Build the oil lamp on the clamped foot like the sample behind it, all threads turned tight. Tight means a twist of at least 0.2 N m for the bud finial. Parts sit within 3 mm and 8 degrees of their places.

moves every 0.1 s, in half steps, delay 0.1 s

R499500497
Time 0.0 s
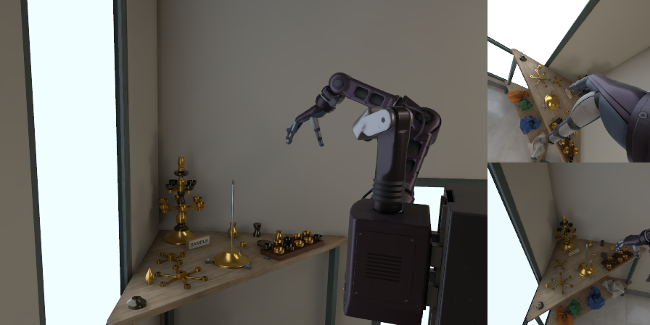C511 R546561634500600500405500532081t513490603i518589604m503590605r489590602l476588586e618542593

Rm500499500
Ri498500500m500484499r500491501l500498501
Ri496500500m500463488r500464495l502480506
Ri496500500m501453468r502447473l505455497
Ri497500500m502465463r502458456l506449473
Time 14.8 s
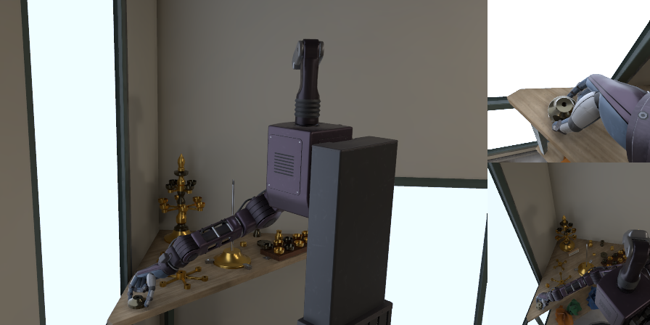C511 R426667593472587458416499554034t513506605i513568605m505537557r492534551l482533546e516614635

R542414556500502500500
R550416568500504500500e538478591
R551416571t502511500m500501498r500501498l500501499e541470590
R551418571e540466586
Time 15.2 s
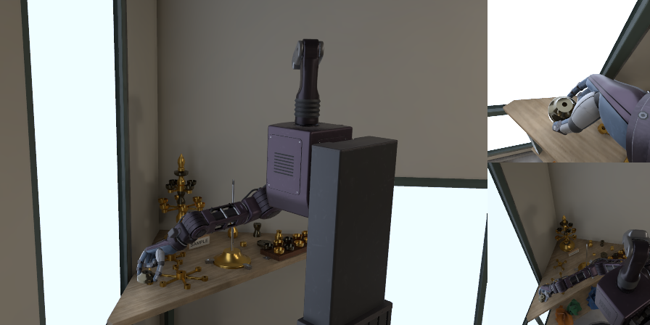C511 R434651604471587459417498556034t513506605i513568605m505537554r492533549l482533544e522610652

R553418570500502500500e544462581
R553418570
R553416572500504500500
R551418571
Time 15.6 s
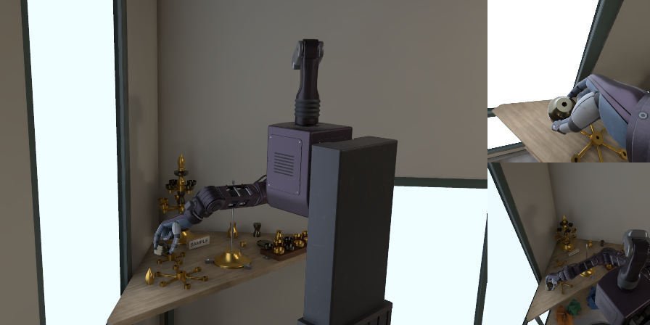C511 R444635618470586460418498557035t514506605i513568605m505538553r492534548l482534544e531602666

R551418571501502498500
R551416571501502498500e553442561
R553416572e558436559
R553420570500504500500e563436552
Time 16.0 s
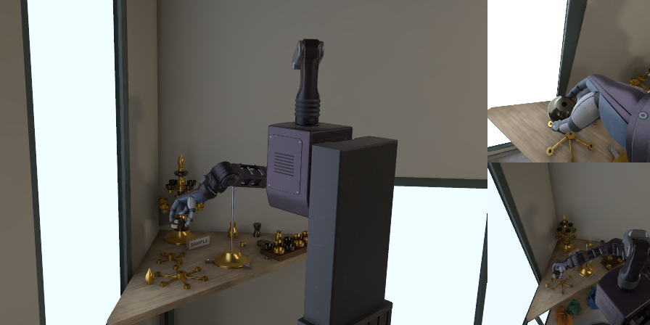C511 R454619633470587461419498559035t514506605i513568605m505538553r492534548l482534544e542592678

R556422573
R560428575498506499500
R564438576500508500500
R569446578500510500500
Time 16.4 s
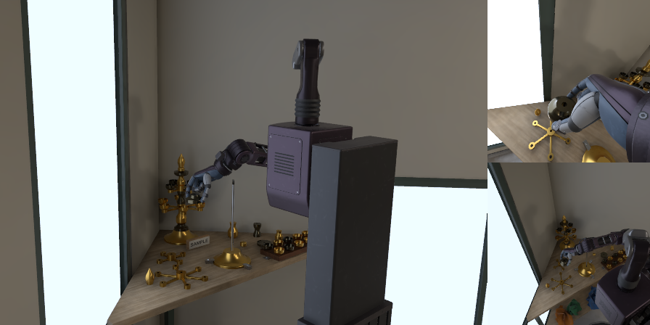C511 R467604649468586461422499562035t514506605i513568605m505538553r492534548l482534544e557581686

R574458578500510500500
R577468580501512498500
R578476578501514498500
R575480574500514500500e604462489
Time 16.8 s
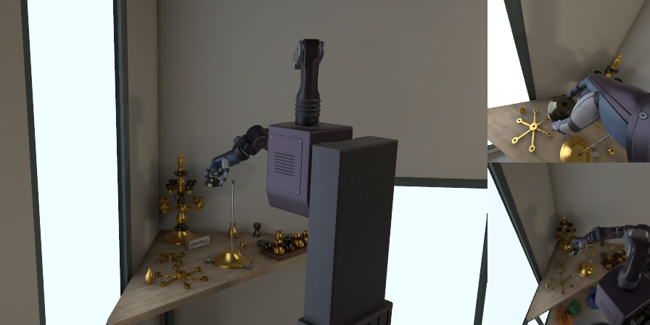C511 R482597666465587464427499568035t514506605i513568605m505538553r492534548l482534544e578574687

R565488563500512500500
R548498546500510500500
R529504529
hold
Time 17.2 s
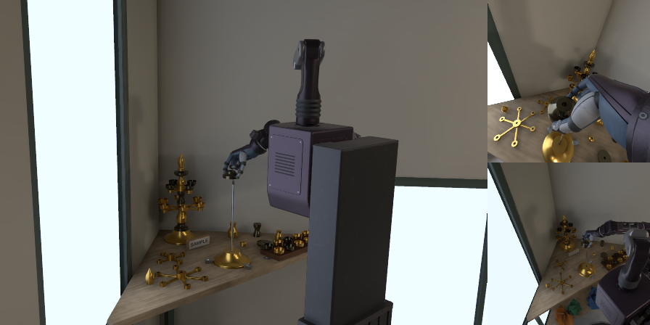C511 R493596676462586467432498573035t514506605i513568605m505538553r492534548l482534544e591570684

hold
hold
hold
hold
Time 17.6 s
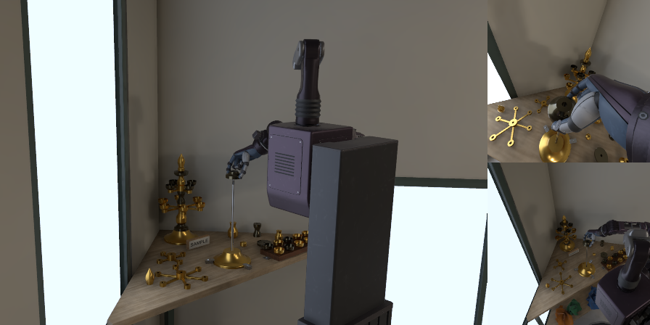C511 R493596677462586467432498573035t514506605i513568605m505538553r492534548l482534544e592570684

hold
R500500496
R498500495
hold
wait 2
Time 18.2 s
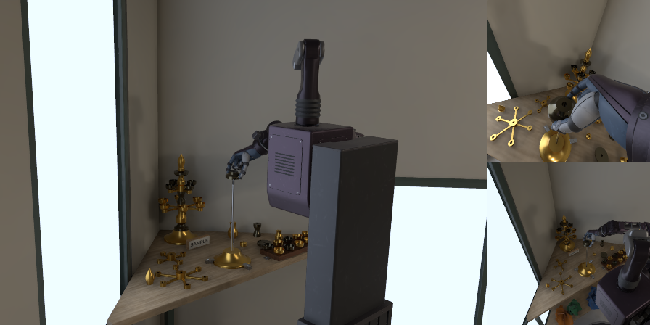C511 R493596676462586467432499573035t514506605i513568605m505538553r492534548l482534544e591570684

R500506500
R498512504
R499516502
R498512499
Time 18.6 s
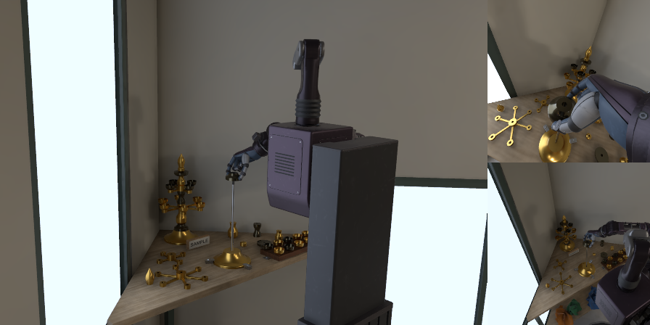C511 R493598677462587467432498573035t514506605i513568605m505538553r492534548l482534544e592571684

R499508497
hold
hold
hold
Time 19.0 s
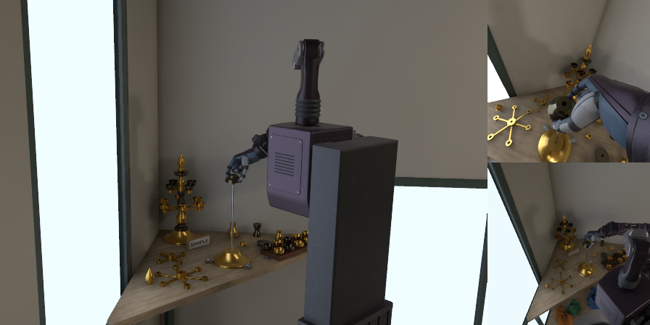C511 R493599677462587467432499573034t514506605i513568605m505538553r492534548l482534544e592571684

hold
R500514496
R500534496
R500558496
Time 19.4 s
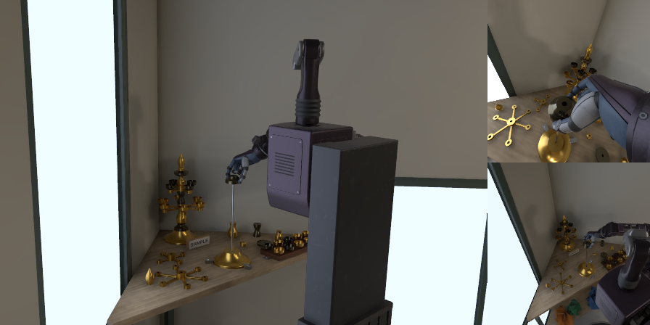C511 R493602677462587467432499573034t514506605i512568605m505538553r492534548l482534544e592572684

R500576496
R500590496
R500598496
R500602496
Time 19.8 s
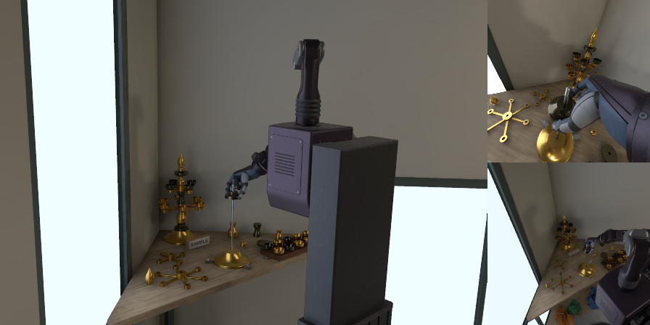C511 R493619677463586467432499573034t514506605i512568605m505538553r492534548l482534544e592579682

R500602496
R500602496e492540488
R502604496
R499602497
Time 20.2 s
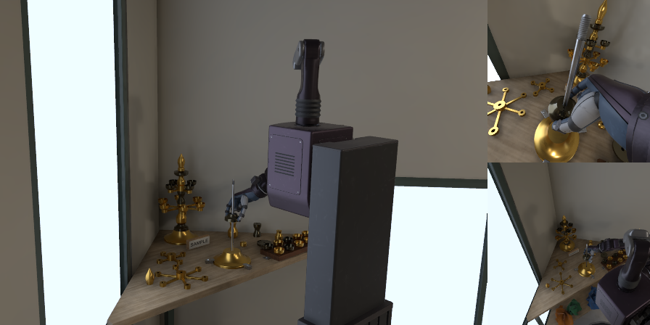C511 R493641677463586466432499573034t514506605i512568605m505538553r492534548l482534544e591587680

R499600497
R502590496
R502576496
R500556496
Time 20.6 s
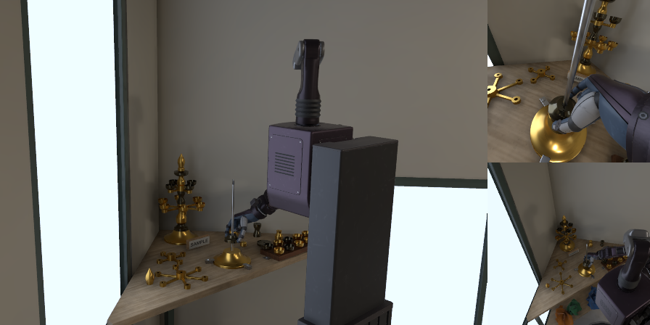C511 R493656677463586466432499573034t514507605i512569605m505538553r492534548l482534544e589596676

R499540497t501507499i501491499r500501499l500501499
R499522497t500503500i500497500r500501500l500501500
Rt500499500i500501500r500499500l500500501
Rt500497500i500503500r500499500l500499501
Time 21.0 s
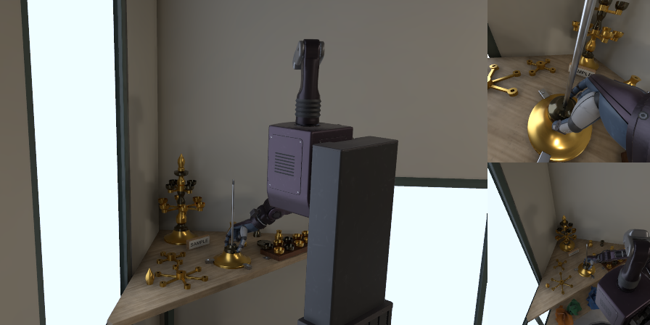C511 R493662677463587467432499573036t514506605i512570605m505538553r492535548l482535544e588599675

Rt500495500i500505500l500499500
Rt500492500i501511500m500499504r500500503l501499502
Rt499496500i500508500m500499506r500499503l501498503
Ri500504500m500499506r499501504l501499505
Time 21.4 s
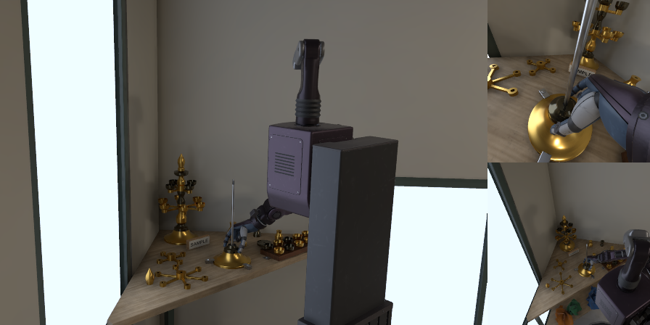C511 R493662677463587467432499573047t513499605i512580606m505537558r492533551l482533546e588599675

Rm500500505r500500504
hold
R500500500m500500502l500500501
Rr500500502l500500501
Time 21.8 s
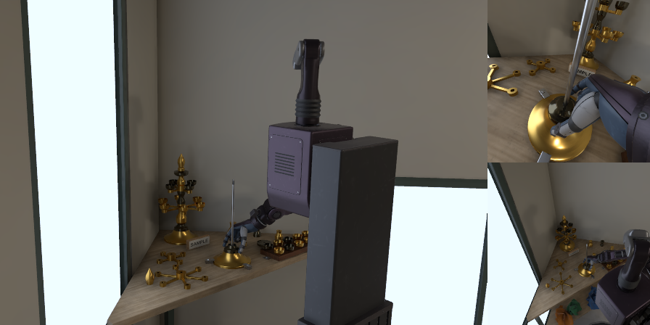C511 R493662677463587467432499573046t513499605i512580606m505536561r492534554l482533549e588599675

Rm500500501
hold
hold
R506472502
R510448513500502500500t500504500i500496500
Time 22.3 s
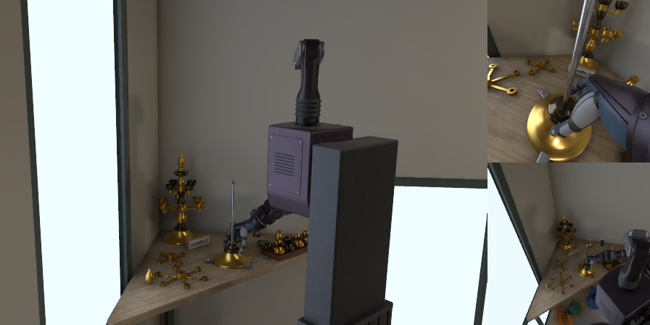C511 R493660678463586467432499573046t513499605i512580606m505536562r492534555l482533550e588598675

R510448539500510500500
R506466565500518500500t500504500e502468516
R501484591501524498500t500501500
R500492606501528498500t500504500i500496500m500500499r500500499
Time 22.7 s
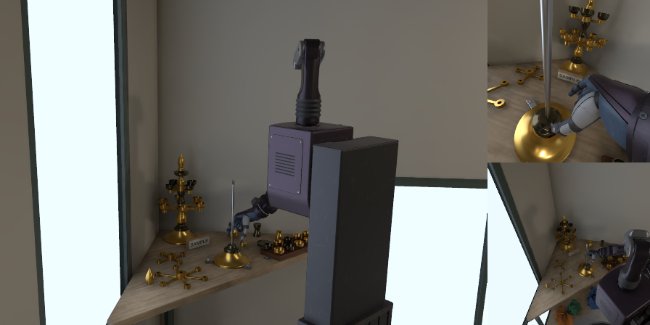C511 R495653689460587471440499580041t513503605i512576606m505536562r492534555l482533550e589592678

R497496611500530500500t500502500i500497500m500500501r499500500
R497494611500532500500t500503500i500497500m501500500
R498494614500532500500t500498500i500501500m500500501
R499494612501532498500t500503500i500496500m500500499
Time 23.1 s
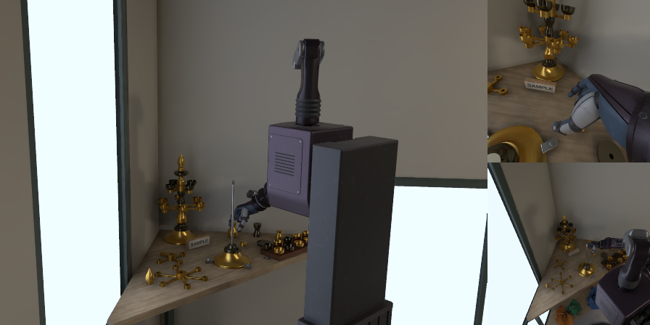C511 R494652715454587480460500591037t513505605i512573606m505536563r491534555l482533550e584591680

R498496605500530500500t500499500i500501500m499500500
R498496594500528500500r501500500
R500500574501522498500
R499504554503516499500
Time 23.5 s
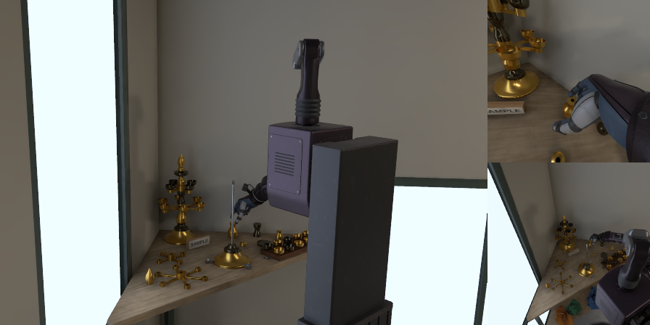C511 R494652731452587487474500597037t513505605i512574606m505536562r492534555l482533550e576591682

R499504528
hold
hold
hold
hold
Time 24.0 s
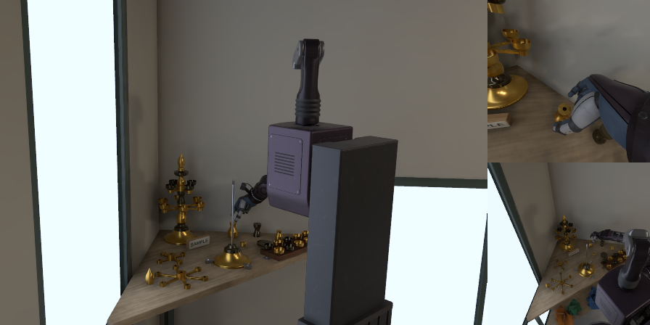C511 R494652735451587489478499597038t513505605i512574606m505536562r492534555l482533550e573592682

hold
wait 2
R496522505
R492546514498500499500
R493562512
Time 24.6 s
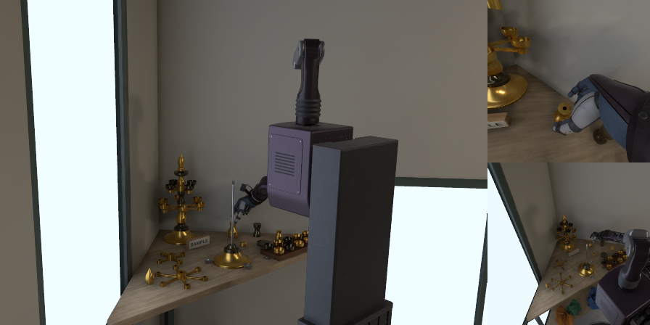C511 R493657737452587489478500597038t513505605i512574606m505536562r492534555l482533550e570594681

R498558506500500500500e460518492
R501552498
R501538498t500505500i500495500
R499524497t500511500i500489500
